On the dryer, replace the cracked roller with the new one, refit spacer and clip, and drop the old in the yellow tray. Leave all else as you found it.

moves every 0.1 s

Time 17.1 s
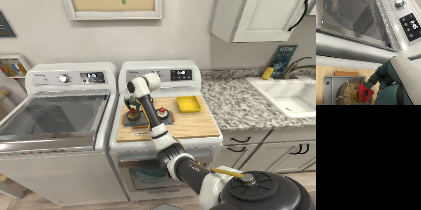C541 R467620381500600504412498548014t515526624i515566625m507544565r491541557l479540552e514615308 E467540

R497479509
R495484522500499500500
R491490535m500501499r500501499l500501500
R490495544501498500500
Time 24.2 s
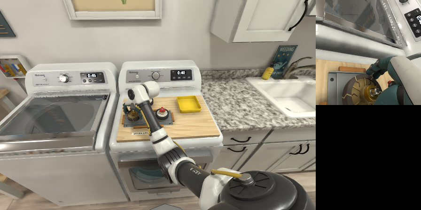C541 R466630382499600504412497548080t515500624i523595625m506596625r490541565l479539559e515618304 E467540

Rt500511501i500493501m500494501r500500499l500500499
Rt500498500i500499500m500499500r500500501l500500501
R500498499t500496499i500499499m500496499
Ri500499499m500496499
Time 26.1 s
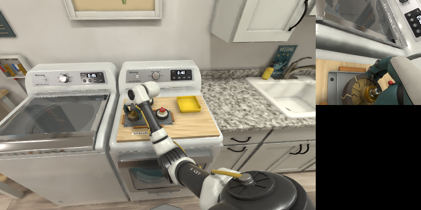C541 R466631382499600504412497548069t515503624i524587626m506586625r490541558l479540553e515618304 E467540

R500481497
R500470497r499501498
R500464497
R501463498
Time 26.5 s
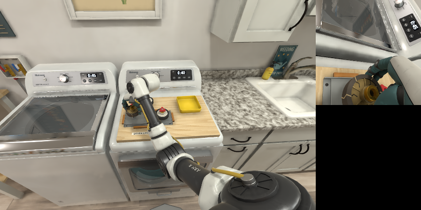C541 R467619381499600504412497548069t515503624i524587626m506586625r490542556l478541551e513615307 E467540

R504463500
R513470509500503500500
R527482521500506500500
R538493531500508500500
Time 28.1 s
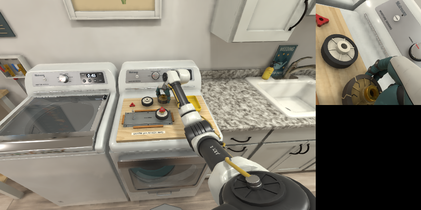C541 R509631418500600504432497573069t515503624i524587626m506586625r490542556l478541551e539601323 E467540

R500509498500500500500t502521500r500501500l500501499
hold
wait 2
Rt500516500i499492500m500492499
Rt500505500i500497500m500497500
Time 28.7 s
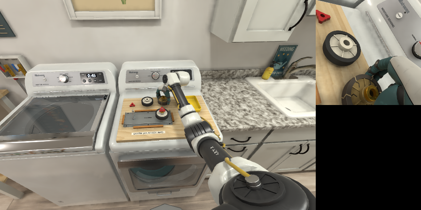C541 R509633418500600504432497573069t515502625i524587626m506586625r490543556l478542551e539602323 E467540

Rt500499500i500501500m500501500
Rt500497500i500503500m500503500
Rt500496500i500505500m500505500
hold
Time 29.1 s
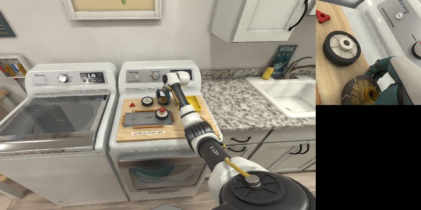C541 R509633418500600504432497573076t515498624i524590626m506589625r490543556l478542551e539602323 E467540

Rt500500501i500504500m500505500r500499502l500499502
Rt500502500r500497504l500499503
Rt500498500i500506500m500506500r500498506l501498506
R499496498r500499504l501499503
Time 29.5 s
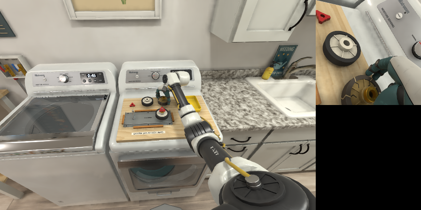C541 R509633418500600504432497573082t515498625i524595626m506595625r490540560l478541554e539602323 E467540

R499493498t500498500i500502500l501498503
R499483498r500500502l501499503
R498473497r500500502
R484469496501497500500r500500502
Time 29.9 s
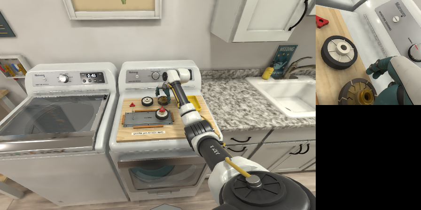C541 R509627418500600504432497573087t515496625i524597626m506598625r490540564l479539558e539601323 E467540

R468472494500495500500r500500502l500500501
R453483493500493500500r500500502l500500501
R448492493500492499500
R455498494500492499500
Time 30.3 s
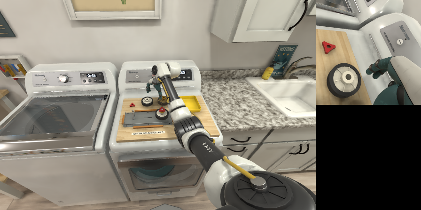C541 R493620416499600504426497567087t515496625i524597626m506598625r490540566l479539559e526597325 E467540

R467498495500494500500
R483498496
hold
hold
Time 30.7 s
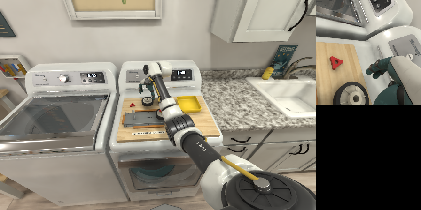C541 R484620415499600504422497563087t515496625i524597626m506598625r490540566l479539559e521595325 E467540

hold
hold
hold
hold
R499498499
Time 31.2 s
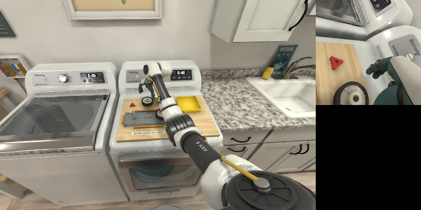C541 R484620415499600504422497563087t515496625i524597626m506598625r490540566l479539559e521596325 E467540

hold
hold
hold
R500506498
R500513498
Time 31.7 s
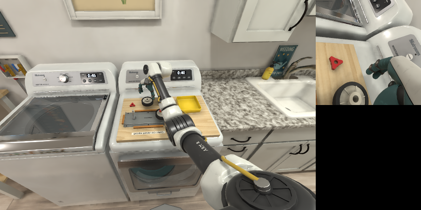C541 R484620415499600504422497563087t515496625i524597626m506598625r490540566l479539559e520596325 E467540

R499521499
R499522500
R499521499
R500516499t500504500i500496500m500495500
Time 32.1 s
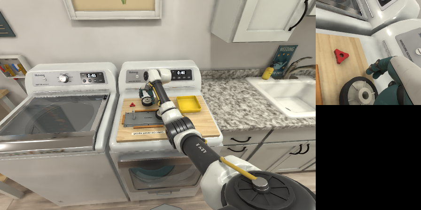C541 R484630416499600504422497563087t515496625i524597626m506598625r490540566l479539559e521598324 E467540

R500509499
R500503498t500503500
Rt500504500i500499500m500498500
Rt500499500i500501500m501500500
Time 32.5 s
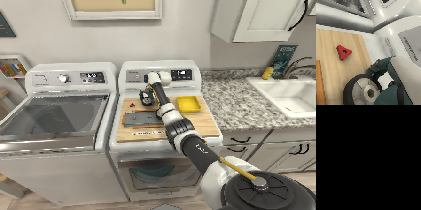C541 R484633416499600504422497563077t515501625i524593626m506593625r490540566l479539559e521599323 E467540

Rt500507500i500497500m500496500r500500499l500500499
Rt500503500m500495500r500500501l501500500
Ri500497500m500495500r500500501l500500501
Rt499497500i500497500m500501500l500500501
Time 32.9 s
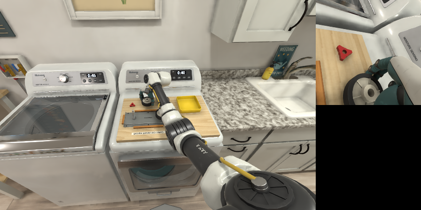C541 R484634416499600504422497563072t516503625i524591626m506590625r490540566l479539560e521599323 E467540

Ri500496500m500501500
Rr500500499
Rt500499500i500496500
Rt500504500i500499500m500498500l500500499
Rt501513501i499496500m500494500r500500497l500500498
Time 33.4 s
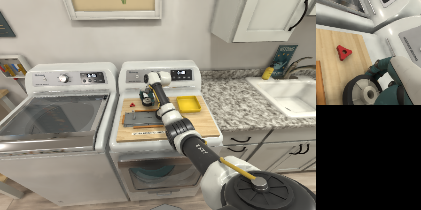C541 R484633416499600504422497563072t515501625i524588626m506589625r490540566l478539559e521599323 E467540

Rt501521500i499492500m500490499l501500497
Ri499490500m500491499r500500497
Rt501519500i499488500m500490499r500500497l501501497
Rt500519499r500500497
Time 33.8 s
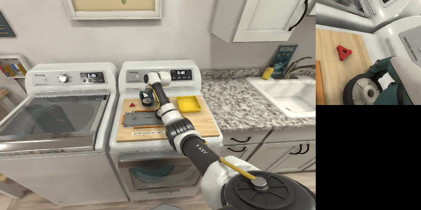C541 R484633416499600504422497563069t515504625i524587626m506587625r490540562l479540556e521599323 E467540

Rr500500497l501501498
Rr500501497l500500498
hold
R500496498r500501497l500500498
R500487498
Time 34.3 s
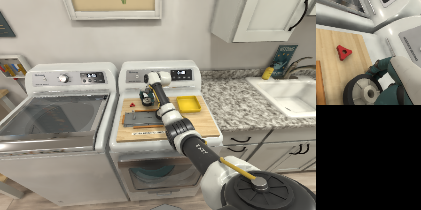C541 R484633416499600504422497563069t514503625i524587626m506587625r490541558l479540553e521599323 E467540

R499475497
R497461492t501520500r499501499l500501499
R494454485
R488458474
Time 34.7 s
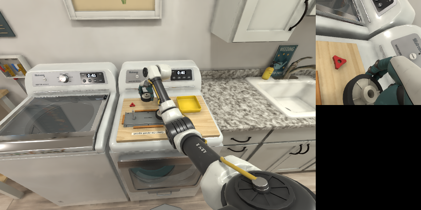C541 R483621413499600504422497563069t514503625i524587626m506587625r490542556l478541552e520598324 E467540

R482468463
R478482455
R476492452
R475499451
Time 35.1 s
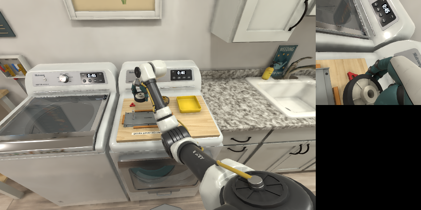C541 R475612397499600505422496563069t514503625i524587626m506587625r490542556l478541552e516606317 E467540

R476501452
R480501460
R486500471
R492499484
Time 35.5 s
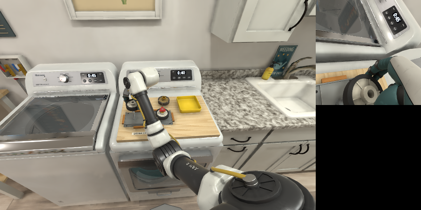C541 R467613382499600505422496563069t514503625i524587626m506587625r490542556l478541552e509613308 E467540

hold
hold
hold
hold
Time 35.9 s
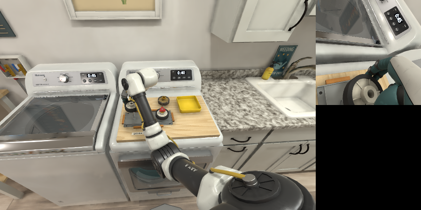C541 R466613381499600504422497563069t514503625i524587626m506587625r490542556l478541552e508613307 E467540

R500504499
R500509499
R500512499
R500510500
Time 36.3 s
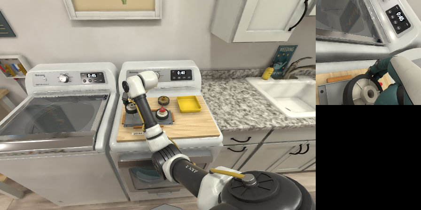C541 R467616381499600504422497563069t514503625i524587626m506587625r490542556l478541552e509615306 E467540

R500510500
R499512499
R499517499
R499520499
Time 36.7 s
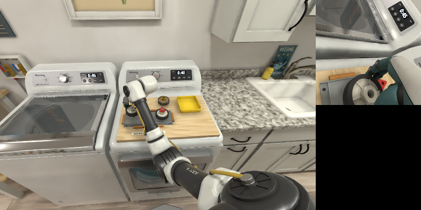C541 R466622381499600504422497563069t514503625i524587626m506587625r490542556l478541552e511617304 E467540

R500522499
R500520499t502520500r500501499l500501499
R500512499
hold
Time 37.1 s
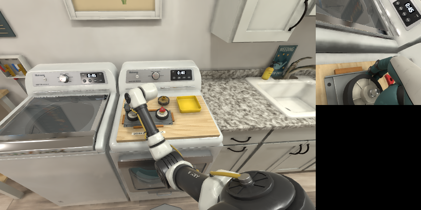C541 R466631382499600504422497563069t515503625i524587626m506587625r490543556l478542551e512620301 E467540

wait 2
Rt501510500i500495500m500496499
Rt500499500i500499500m500499500
Rt500498500i500502500m500502500
Rt500496500i500504500m500504500
Rt500497500i500504500m500504500
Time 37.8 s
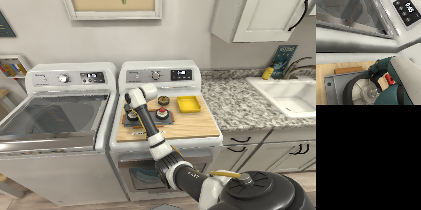C541 R467631382499600504422497563076t515499625i524590626m506590625r490543556l478542551e512620301 E467540

Ri500505500m500506500r500500501l500500501
Rt500501500i500504500m500505500r500499504l501498504
Rt500501500i500503500r500497505l500499503
R499497499t500498500i500503500m500503500r500498506l500499504
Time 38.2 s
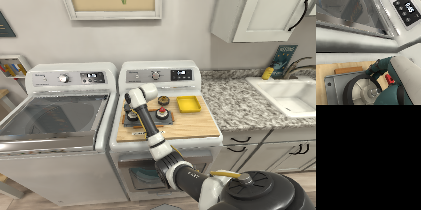C541 R466631382499600504422497563081t515499625i524595626m506595625r490540560l478541554e512620301 E467540

R499496499r500499503l500500503
R500489498r500500502
R500478497r500500502l501500502
R501463498
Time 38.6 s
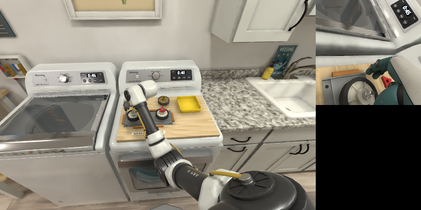C541 R466625381499600504422497563086t515496625i524597626m506597625r490540564l478540557e512619302 E467540

R503451499r500500502
R510447505500499500500t500511500i500490500m500488500r500500502l501499502
R519449513500497500500
R529460522500495499500t500510500i500490500m500488500
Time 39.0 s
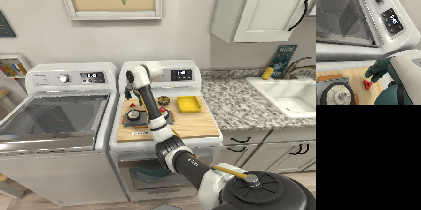C541 R472605385499600504421497561066t515506625i524588626m506586625r490540566l479539559e512610312 E467540

R538474529500493499500t500509500i500490500m500488500
R543488533500492500500t500509500i500490500m500488500
R545497535500492500500t500509500i500489500m500495500
R543505534500493500500t500509500i500494500m500495500
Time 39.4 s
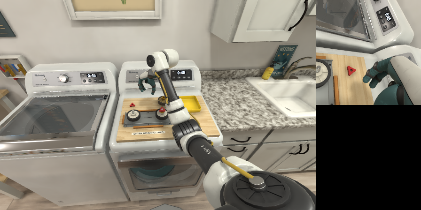C541 R489601399500600504414498552044t515516625i524575626m506575626r490540566l479539559e527600324 E467540

R541512535501495500500t500499499i500498499m500498499
R538520533501497500500t501504499i499495499m500494499r500500499l500500499
R536527531t500503500i500498500m500499500r500500501l500499500
R531528525t501508499i500497500m500498500r500500499l500500499
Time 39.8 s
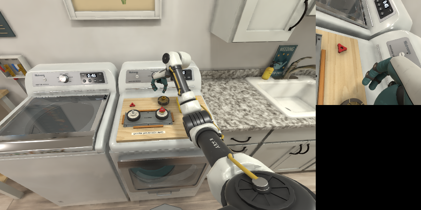C541 R504611413499600504412498548035t515521624i524571625m506571625r490540566l479539559e537593328 E467540

R524524518t501515498i499493499m500494499r500500497l500500498
R514515510t499500500i500501500m500501500r500501500l500500501
R506506504t499495501
Rr500500502
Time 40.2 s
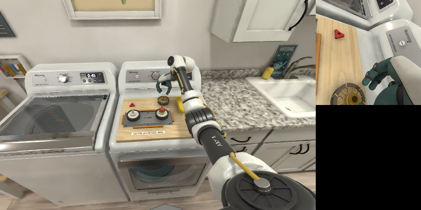C541 R510617417499600504412497548033t515523624i524571625m506571625r490541566l479539560e538590329 E467540

hold
hold
R499507498
R500517498
R500522498
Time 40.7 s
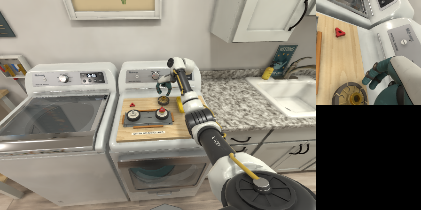C541 R510621417500600504413498548035t515522624i524572625m506572625r490540566l479539560e538592329 E467540

R500519499t500505500i500495500m500496500
R500512499t501505499i500498500m500499500l500500499
R500505498t500504500i500496500m500496500
Rt500504500i500499500m500499500
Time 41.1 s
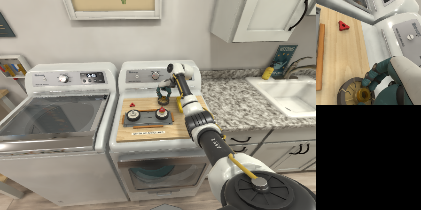C541 R510627417500600504412498548028t515526624i524569625m506570625r490540566l478539559e538593328 E467540

Rt500500501i500498500m500498500l501500500
Rt500503500i500497500m500498500
Rt500504500i500495500m500496500
Rt500505500i500495500m500496500
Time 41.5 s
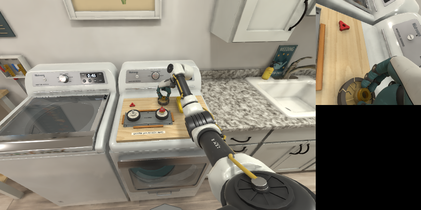C541 R510627417500600504412498548023t515528625i524566625m506567625r490540566l479539559e539593328 E467540

Rt500505500i500495500m500496500
Rt500499500i500500499m500496501
Ri500501499m500495500
Rt501506498i499496499m500500499
